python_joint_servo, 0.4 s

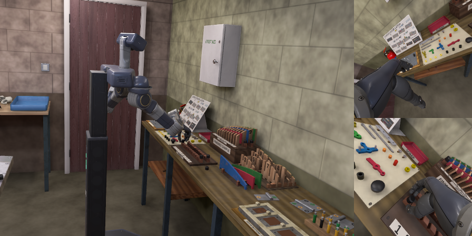R joints -22 55 -62 55 16 -63 57, 512 216 54, 1 5 -100, 94 34 3, 32, tips 15 23 124, 24 70 125, 6 70 125, -10 41 64, -22 40 58. L joints 107 59 -29 91 66 -109 -28, 221 611 288, -1 0 -100, -97 -26 1, 96, tips 15 12 123, 21 -106 124, 4 -106 125, -13 -107 122, -28 -104 102. Torso joints 670. Base. Camera -298 -1874 710, 33 92 -22, 94 -32 7
right.servo_j([-0.388, 0.963, -1.085, 0.961, 0.286, -1.102, 1.001])
right.gripper.move(0.032)
right.move_thumb(0.015, 0.023, 0.124)
right.move_index(0.024, 0.070, 0.125)
right.move_middle(0.006, 0.070, 0.125)
right.move_ring(-0.010, 0.041, 0.064)
right.move_little(-0.022, 0.040, 0.058)
left.servo_j([1.865, 1.037, -0.512, 1.594, 1.151, -1.903, -0.486])
left.gripper.move(0.096)
left.move_thumb(0.015, 0.012, 0.123)
left.move_index(0.021, -0.106, 0.124)
left.move_middle(0.004, -0.106, 0.125)
left.move_ring(-0.013, -0.107, 0.122)
left.move_little(-0.028, -0.104, 0.102)
torso.move(0.670)
base.move(0.000, 0.000, 0.000)

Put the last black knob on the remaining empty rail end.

right.servo_j([-0.379, 0.977, -1.075, 0.996, 0.295, -1.142, 0.990])
right.move_index(0.024, 0.071, 0.125)
right.move_middle(0.006, 0.071, 0.125)
right.move_ring(-0.010, 0.040, 0.066)
right.move_little(-0.021, 0.039, 0.060)
